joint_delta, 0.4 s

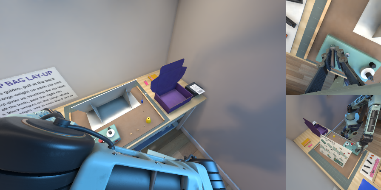R joints -106 44 -26 90 23 51 161, 42 547 924, 0 0 -100, 100 2 0, 13. Torso joints 392. Base. Camera -5 157 1525, 63 19 -75, 29 -96 0

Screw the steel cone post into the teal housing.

R494504491499509502604501 B500500500
